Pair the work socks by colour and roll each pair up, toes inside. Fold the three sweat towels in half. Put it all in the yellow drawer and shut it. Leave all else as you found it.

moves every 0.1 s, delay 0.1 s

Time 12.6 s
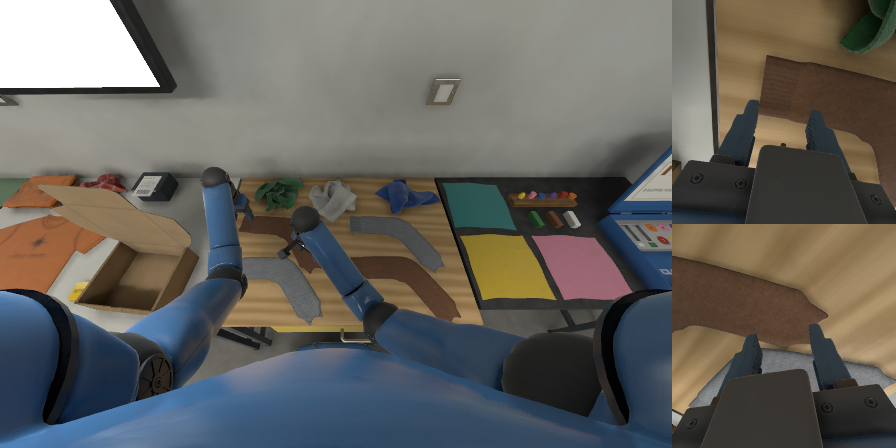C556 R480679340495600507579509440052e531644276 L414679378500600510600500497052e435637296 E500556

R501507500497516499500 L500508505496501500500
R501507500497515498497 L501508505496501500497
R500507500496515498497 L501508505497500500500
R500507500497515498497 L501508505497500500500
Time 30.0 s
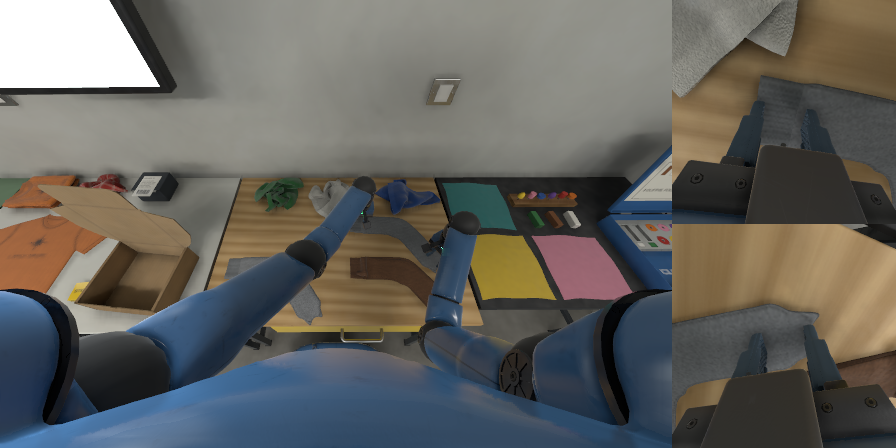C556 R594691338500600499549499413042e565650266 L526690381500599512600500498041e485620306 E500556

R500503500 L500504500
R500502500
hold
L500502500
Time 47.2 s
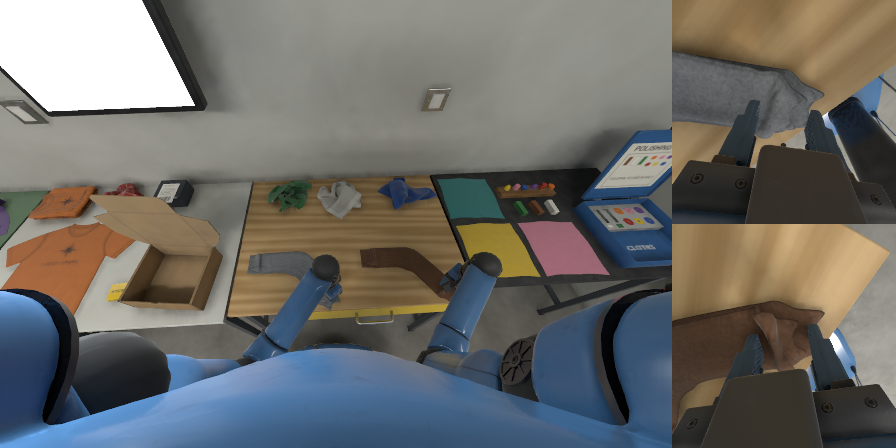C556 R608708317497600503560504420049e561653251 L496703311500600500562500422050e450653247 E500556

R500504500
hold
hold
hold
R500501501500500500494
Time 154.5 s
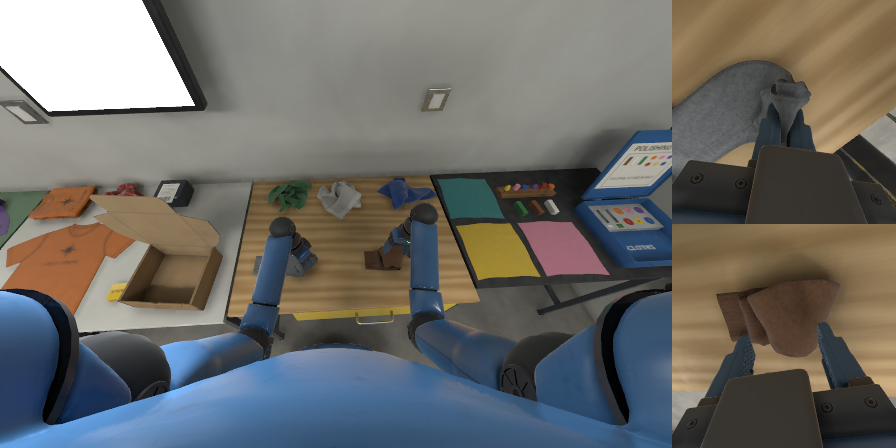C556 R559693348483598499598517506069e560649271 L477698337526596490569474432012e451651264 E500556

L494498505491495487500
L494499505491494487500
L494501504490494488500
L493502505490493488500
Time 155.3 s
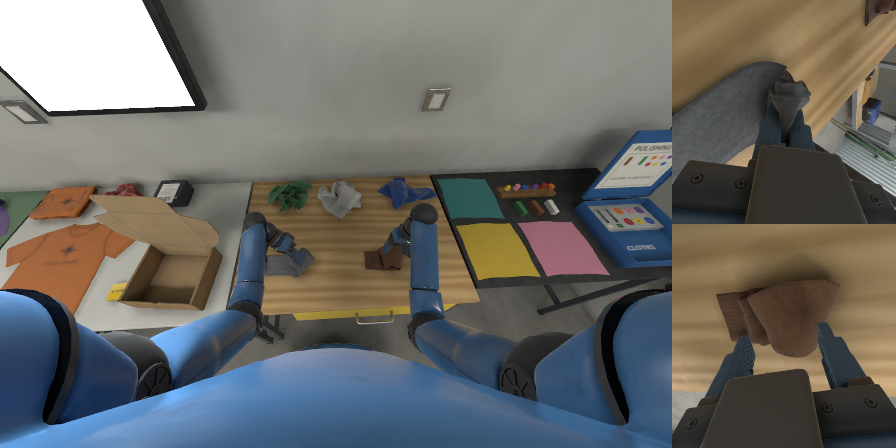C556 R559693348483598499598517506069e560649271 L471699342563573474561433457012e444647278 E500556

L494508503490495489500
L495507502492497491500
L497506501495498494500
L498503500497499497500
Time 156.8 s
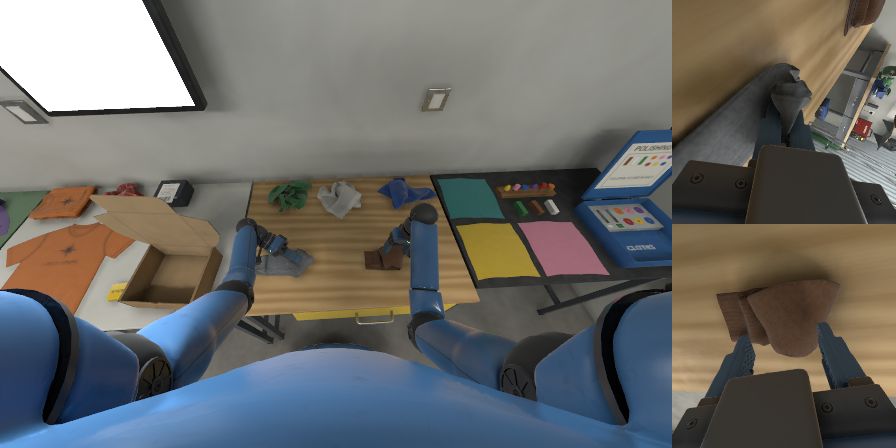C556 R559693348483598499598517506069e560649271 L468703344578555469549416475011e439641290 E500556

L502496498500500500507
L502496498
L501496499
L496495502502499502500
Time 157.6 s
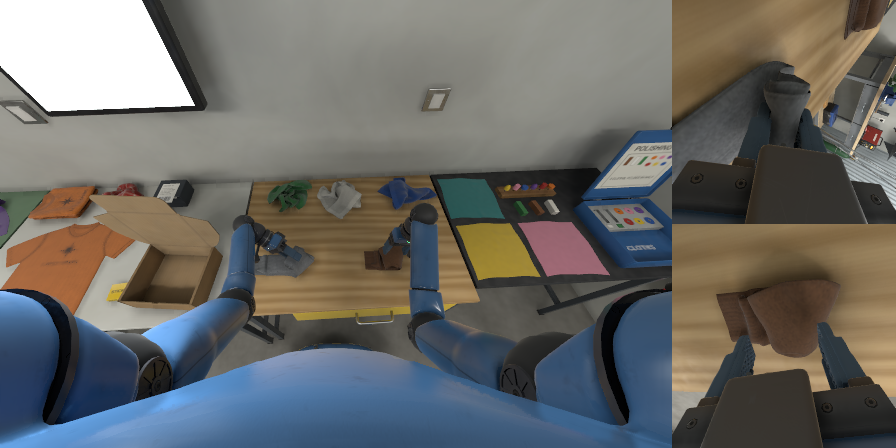C556 R559693348483598499598517506069e560649271 L465698345573564476557424470031e440645282 E500556

L497490501508499513504
L502491499507501514500
L504492498506502514504
L505493497506501513500
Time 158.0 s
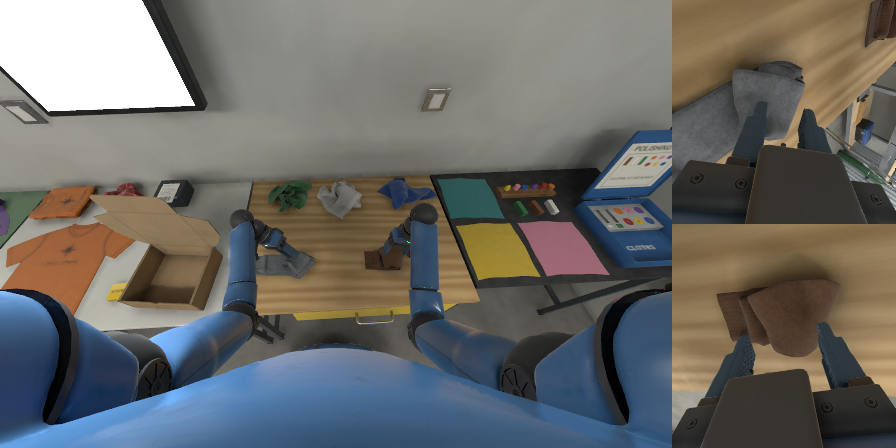C556 R559693348483598499598517506069e560649271 L463694346560579485570439463035e443648276 E500556

L506494497506501513505
L506495496506502514500
L506496497506502514504
L505499497506501514500
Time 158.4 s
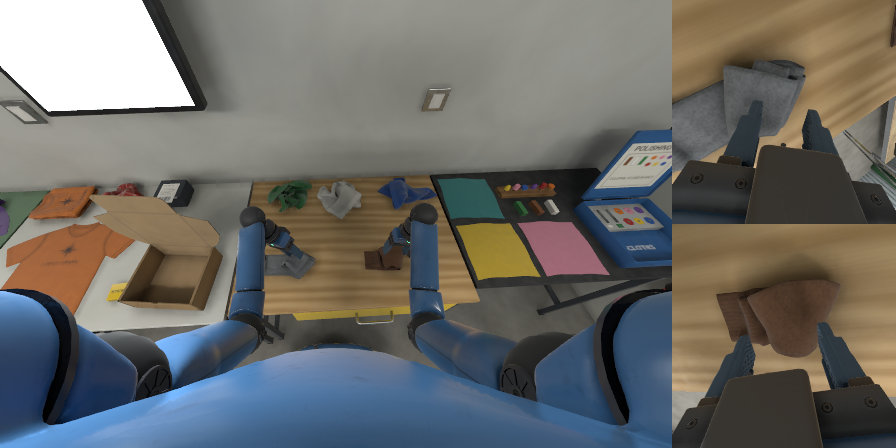C556 R559693348483598499598517506069e560649271 L466692344542591492580459456044e447650270 E500556

L504501497505501514504
L504501498504501515500
L504502498504501515504
L504503497504501515500
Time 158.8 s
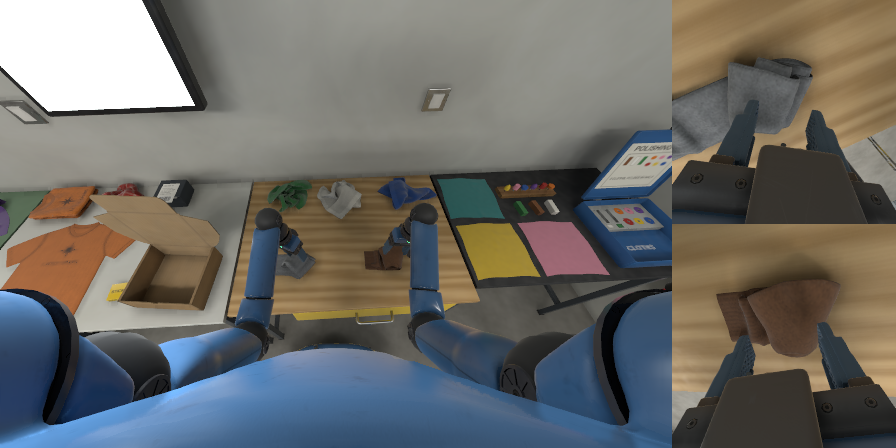C556 R559693348483598499598517506069e560649271 L468691344520598499586482452052e450651266 E500556

L504503497504502515504
L504503498504502515500
L504504498504501514500
L504504498503501511500
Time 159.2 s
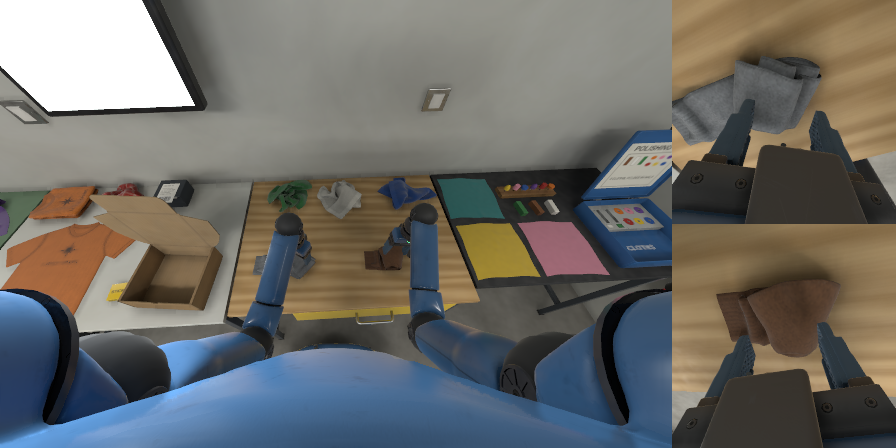C556 R559693348483598499598517506069e560649271 L470693342497600505586505450060e453651264 E500556

L503504499502500507500
L501502499501500504500
hold
hold
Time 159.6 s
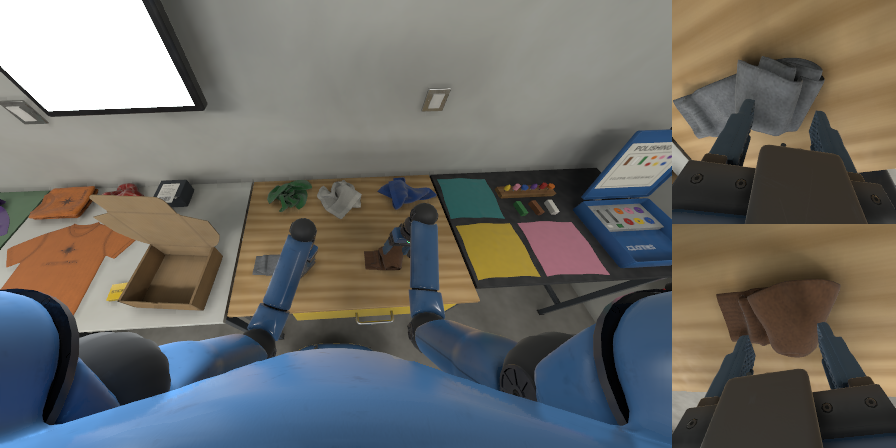C556 R559693348483598499598517506069e560649271 L471694342484598509585518450060e455652262 E500556

hold
L493504504498501497500
L486507508496503494494
L480510511495504492500
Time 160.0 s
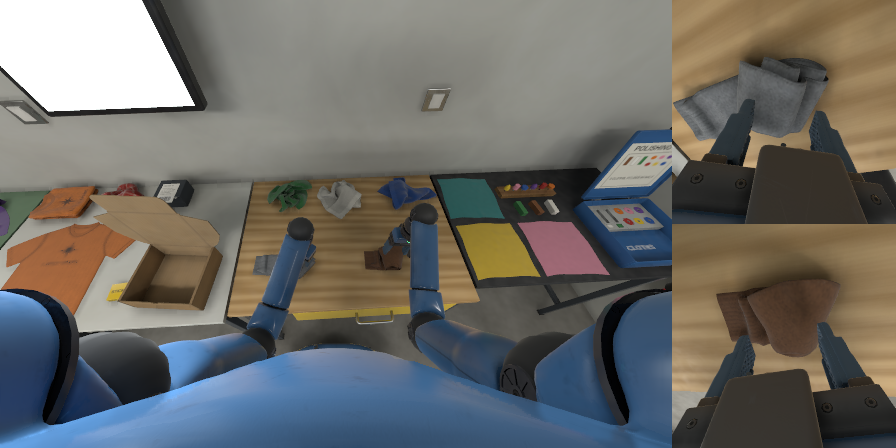C556 R559693348483598499598517506069e560649271 L469696343487599507584514448060e454652263 E500556

L477513512494505490489
L483513509493505489500
L491512505494505491500
L496511502497503495500
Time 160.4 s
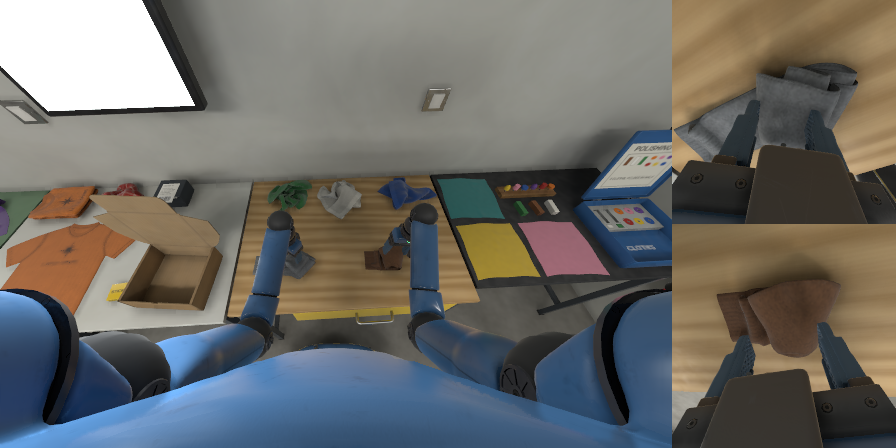C556 R559693348483598499598517506069e560649271 L461701347503600497581496442049e452650269 E500556

L499511500
L500510499
L500510499
L500508500
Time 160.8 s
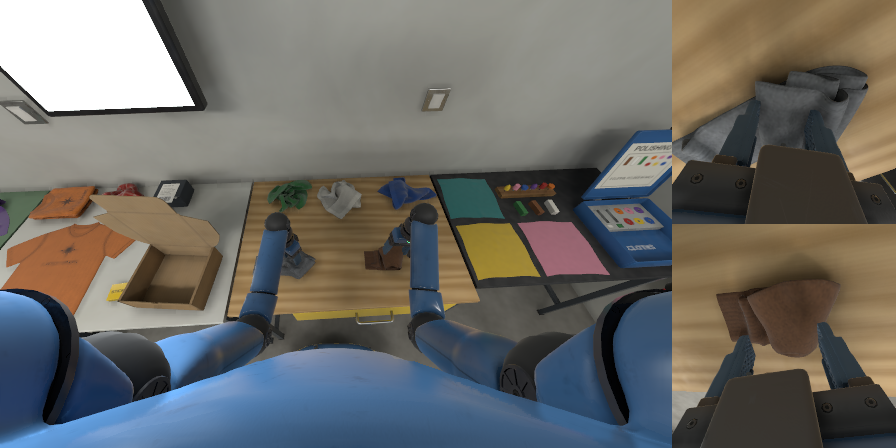C556 R559693348483598499598517506069e560649271 L460706347505600495580493440049e451650271 E500556

L500505500
hold
L500502500
hold
hold
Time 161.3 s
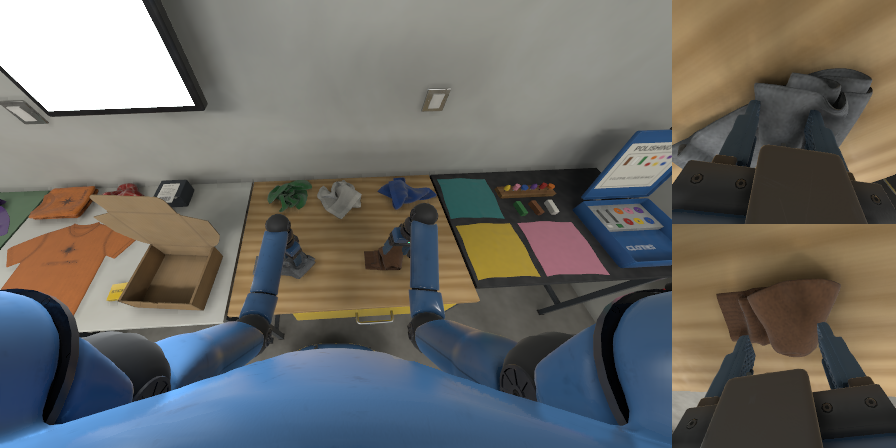C556 R559693348483598499598517506069e560649271 L460708348505600495580493440049e451650271 E500556

hold
hold
L500501500
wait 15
L500501500500500500492
L501501499500500500490
L501501499500500501490
L501501499500500501490
L501501500500500500490
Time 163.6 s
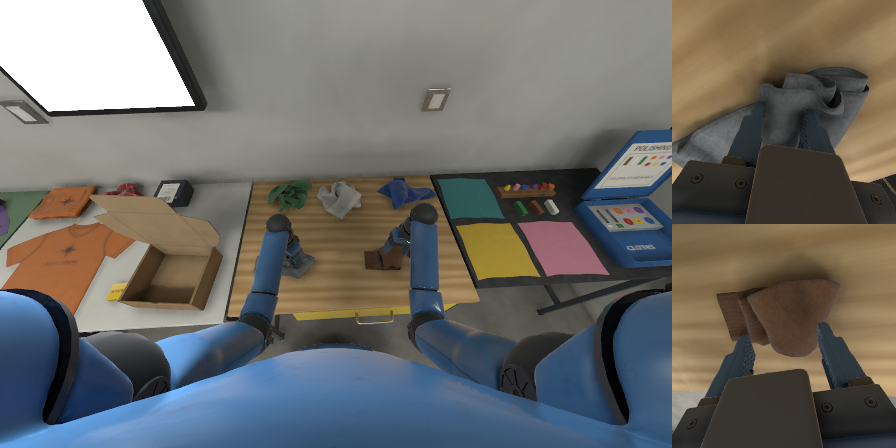C556 R559693348483598499598517506069e560649271 L461708347505600495580493440038e451650271 E500556

L500502499500500500490
L500501499500500500490
L500501499500500500490
L501502499500500501490
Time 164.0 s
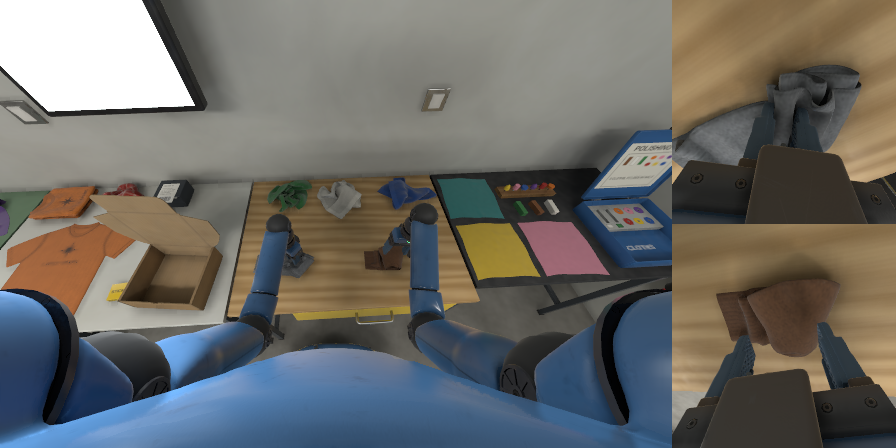C556 R559693348483598499598517506069e560649271 L461707347506600495580493440020e451650270 E500556

L501502499500500501490
L501502499500499500493
L500502499500499500494
L500502499500500500495
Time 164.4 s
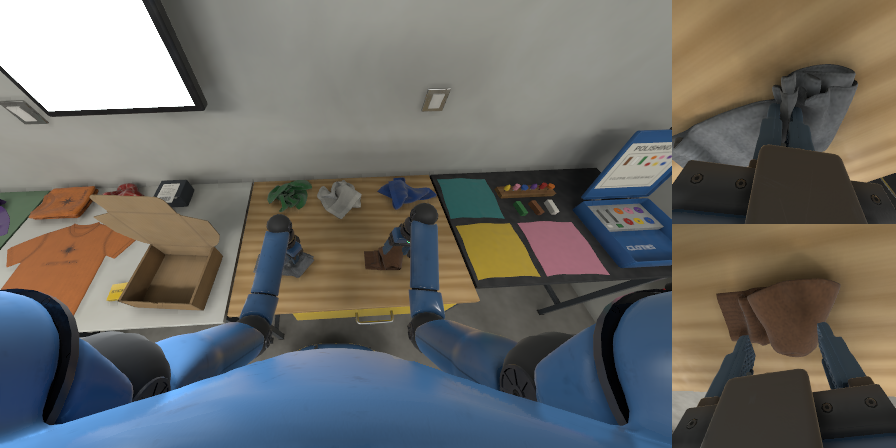C556 R559693348483598499598517506069e560649271 L461707347505600496580493441009e451650270 E500556

L500502499500500500495
L500502499500500500495
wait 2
L502496498499500498500
L505490496499501496500
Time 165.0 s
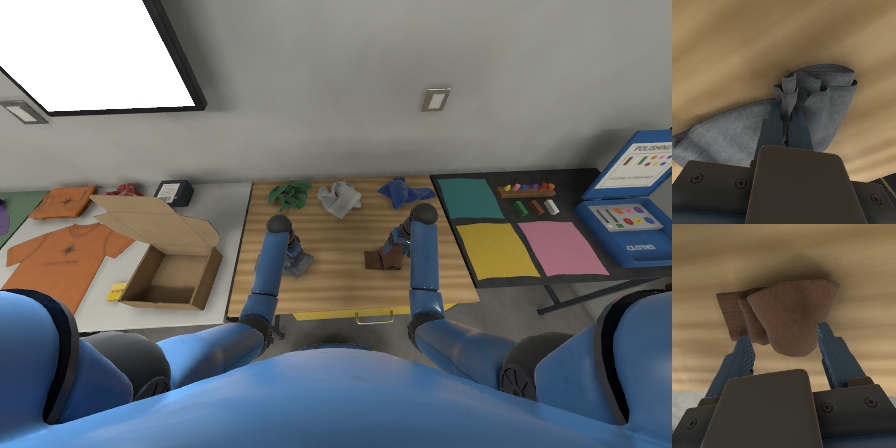C556 R559693348483598499598517506069e560649271 L461707347506600496580493440009e451650270 E500556

L508485493498502492500
L512482490497503489500
L516484487497504487500
L520488485497504486500
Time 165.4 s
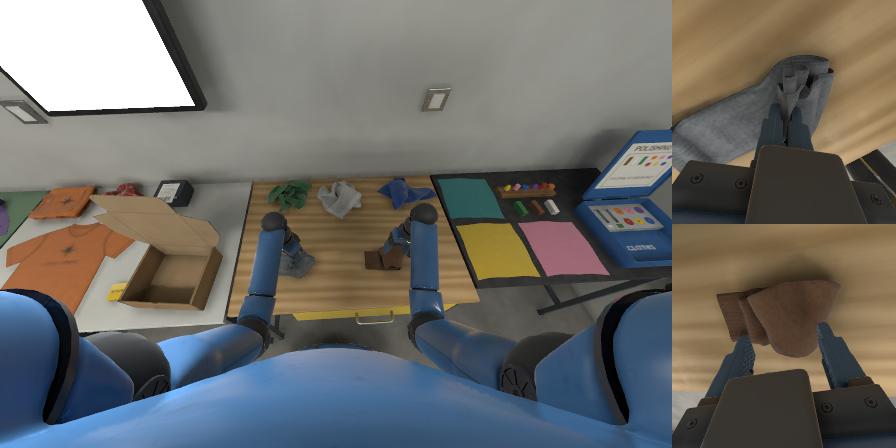C556 R559693348483598499598517506069e560649271 L466700343519598492576481438009e450650269 E500556

L521491485497504485500
L521494485496504485500
L519498485493504486500
L517502486490504487500
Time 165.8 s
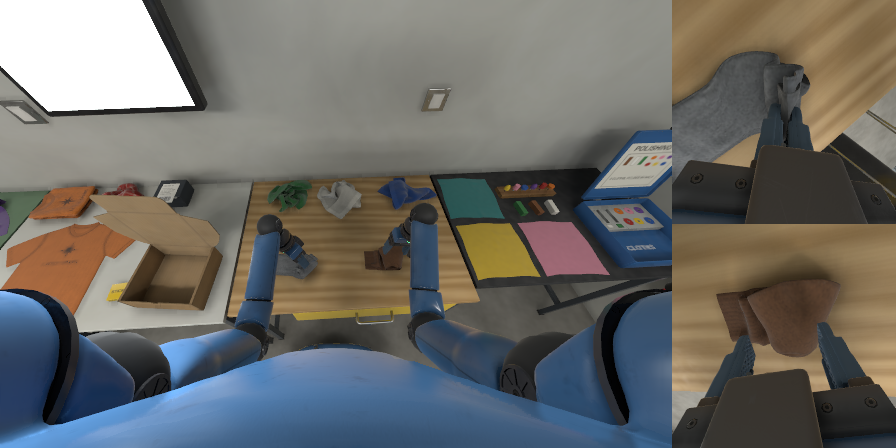C556 R559693348483598499598517506069e560649271 L476697336541590483564459436009e449651266 E500556

L514505489490503487500
L511507492490503487500
L506507495489502488500
L501507499488500489500
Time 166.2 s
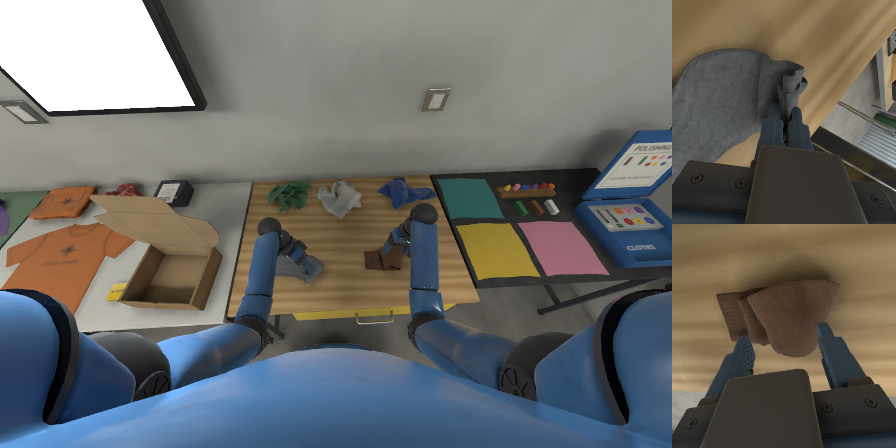C556 R559693348483598499598517506069e560649271 L481700332554578469553440440009e449650269 E500556

L498508503488500489500
L496508505489500490500
L495506506491500492500
L495504505494500495500
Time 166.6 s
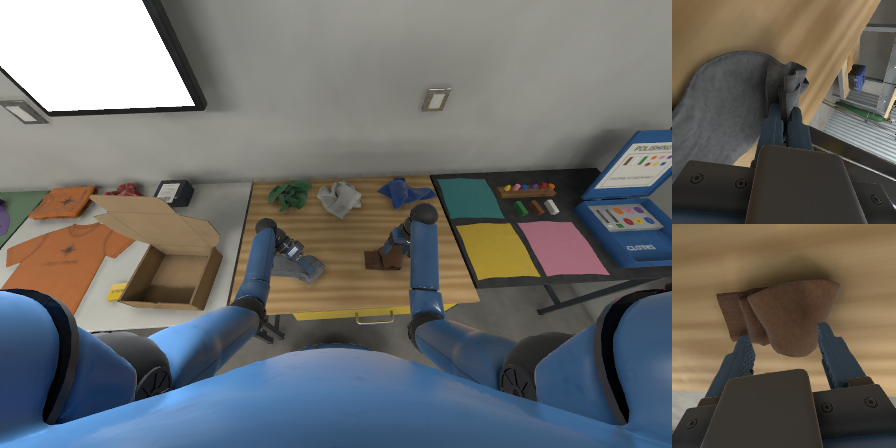C556 R559693348483598499598517506069e560649271 L479703334566560456541421454008e446645283 E500556

L497502502497500498500
hold
hold
L500500500
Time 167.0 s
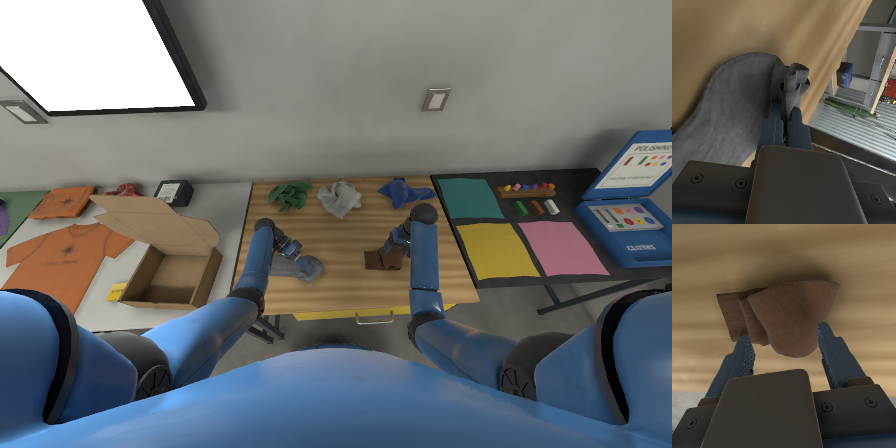C556 R559693348483598499598517506069e560649271 L479704334567558454539419456008e445644286 E500556

hold
hold
hold
L501497498500500500510
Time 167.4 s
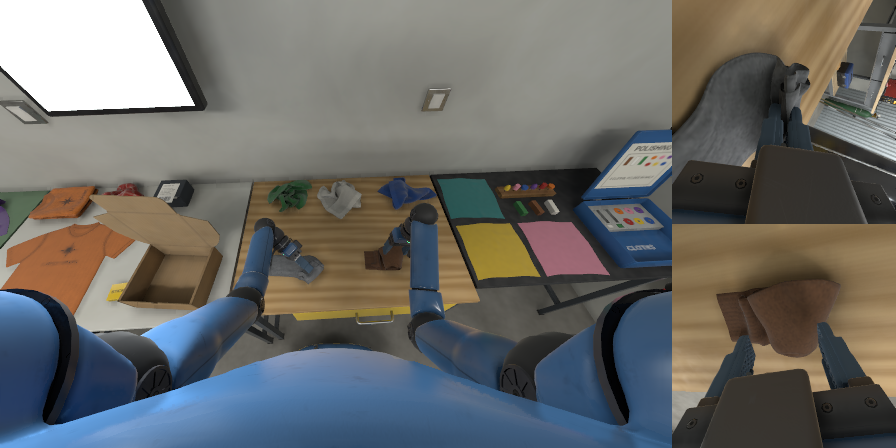C556 R559693348483598499598517506069e560649271 L479704334567558454539419456008e445644286 E500556

L502495497500500500518
L502495497
L501496498
L497496503502499501500
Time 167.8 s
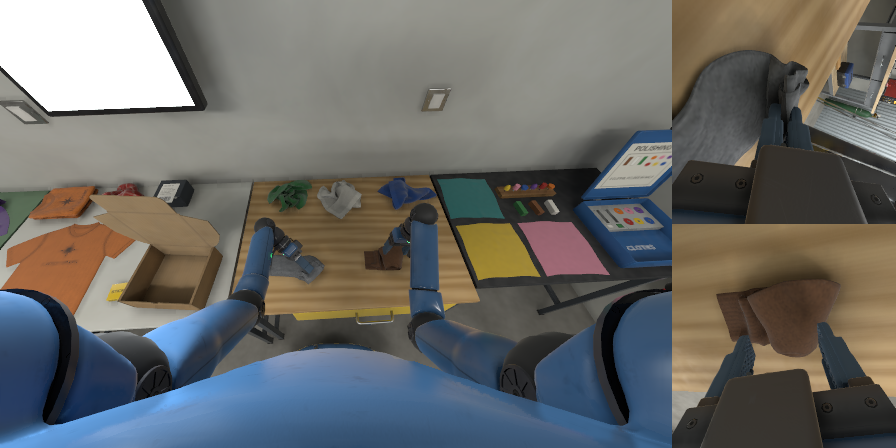C556 R559693348483598499598517506069e560649271 L479702334567558454540420456015e446645284 E500556

L492497509506499504500
L489496513510499507500
L489494512512498509505
L494492507513499510500
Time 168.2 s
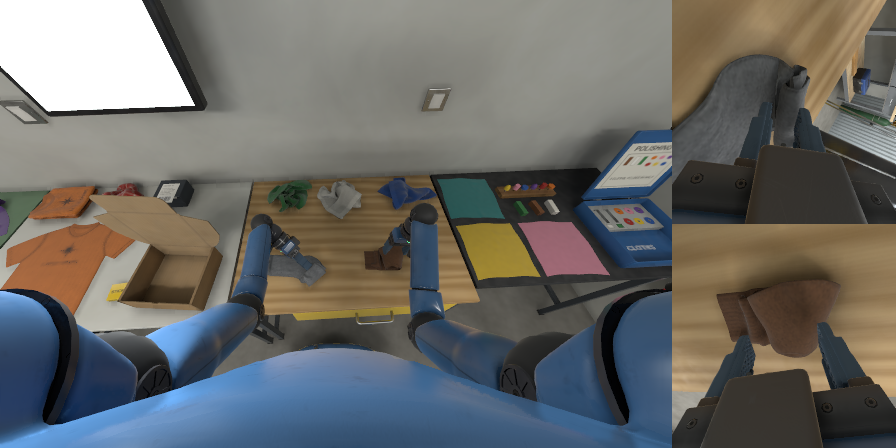C556 R559693348483598499598517506069e560649271 L476701338563568463546428448031e446646282 E500556

L499491502512501511505
L501490498512502512500
L503489496512502512505
L504491496511501512500
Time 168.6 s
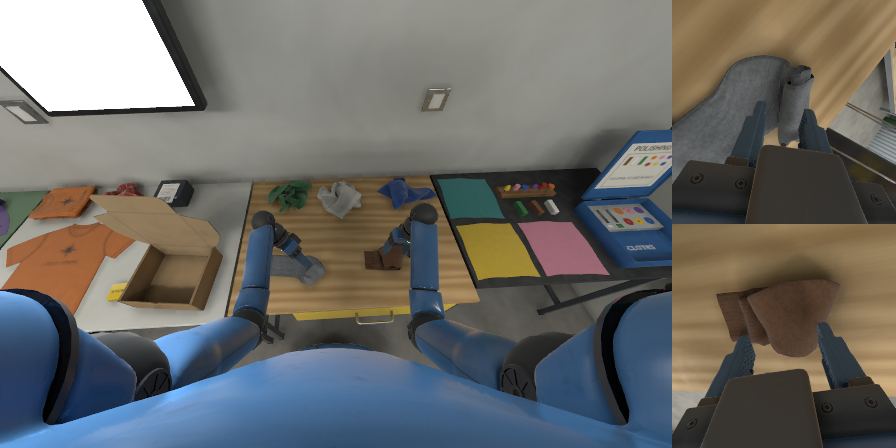C556 R559693348483598499598517506069e560649271 L475696338549584477556449435041e448649274 E500556

L504493496511501512504
L503496496511502512500
L503499496509502513504
L503501496508501514500
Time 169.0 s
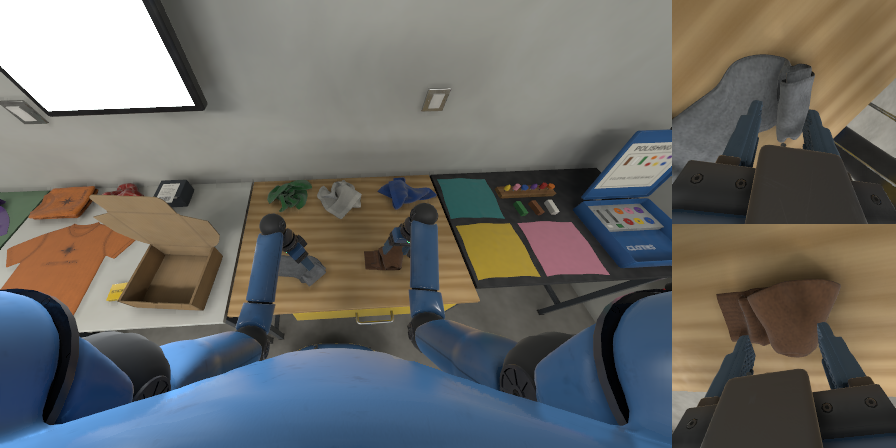C556 R559693348483598499598517506069e560649271 L476694337532594491562472427049e450651264 E500556

L503502496508501515505
L503501496507501515500
L503501495507501515504
L504502496507501514500
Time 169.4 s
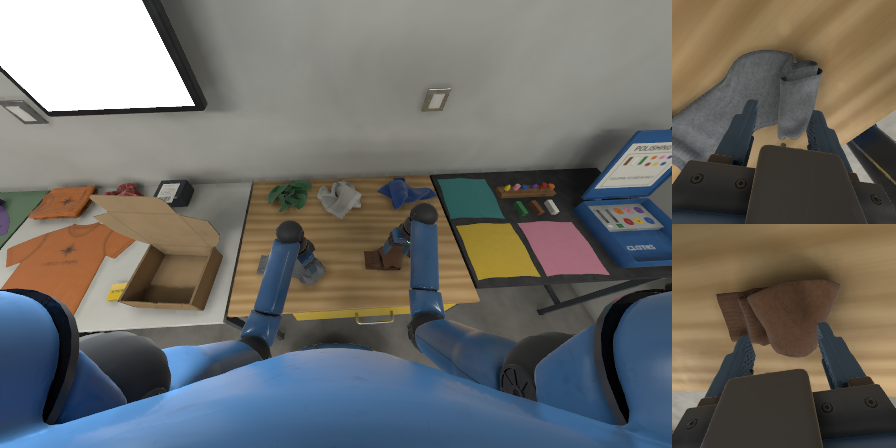C556 R559693348483598499598517506069e560649271 L478695335506600504565499424058e452653257 E500556

L504502495507501514500
L503501496506501511500
L502500498504501508500
L501500499502500504500
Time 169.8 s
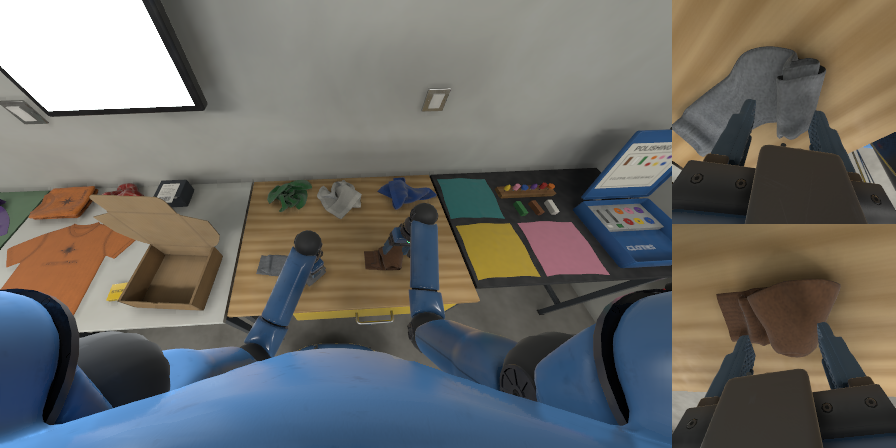C556 R559693348483598499598517506069e560649271 L479695333491599512563515424058e453653255 E500556

hold
hold
hold
L504503496502500502500
L509506492506499505497
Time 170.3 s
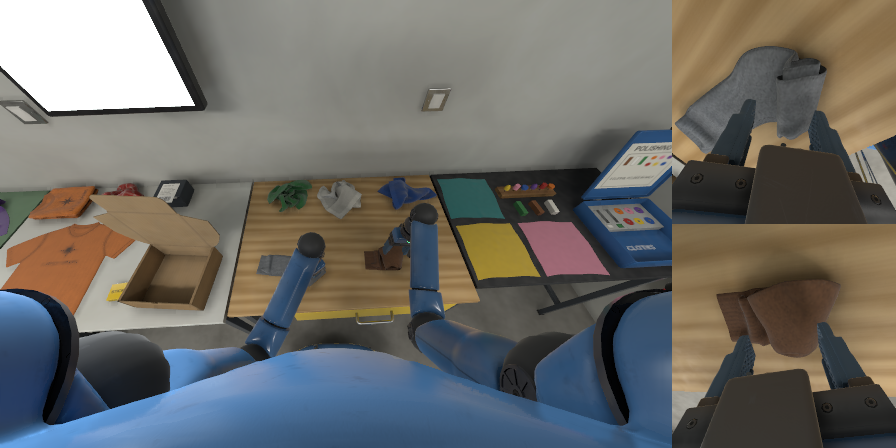C556 R559693348483598499598517506069e560649271 L479695333489598513563518424058e453653254 E500556

L512509490509498508500
L512511490511498509500
L508512493509499508500
L503512498506499505500
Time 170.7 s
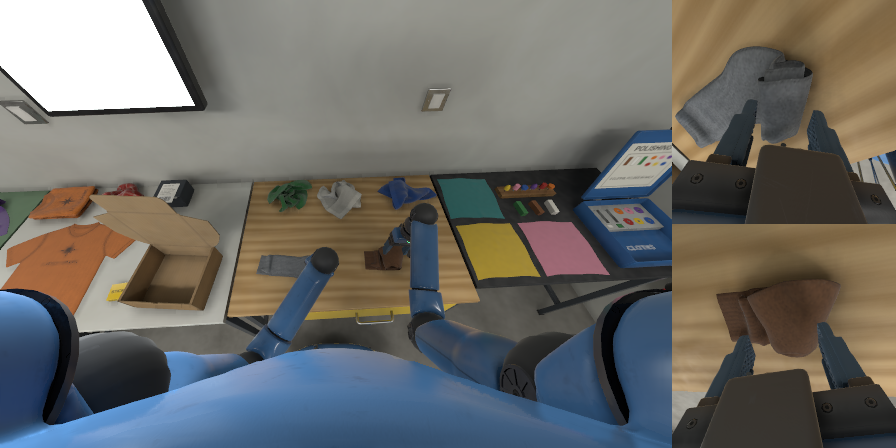C556 R559693348483598499598517506069e560649271 L484699329477594525561534429055e452653250 E500556

L498513502503499502500
L496513503
L496509504
L497506504
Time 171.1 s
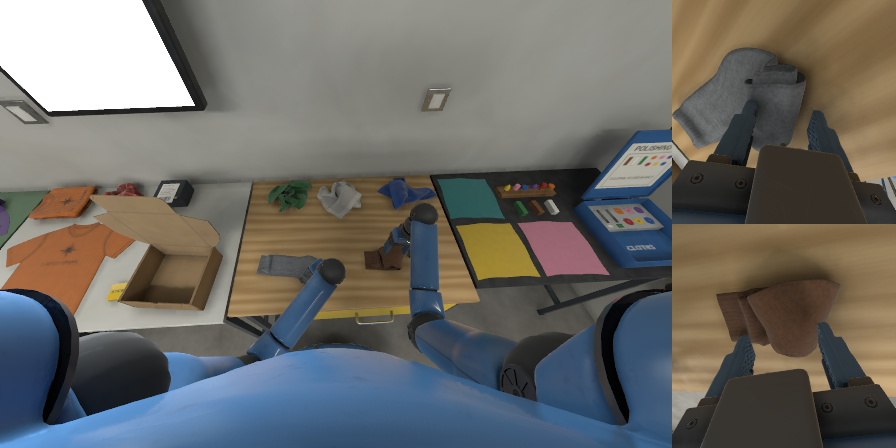C556 R559693348483598499598517506069e560649271 L484705329472591530560541432055e451653249 E500556

L498503502
hold
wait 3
L500500500500500500490
hold
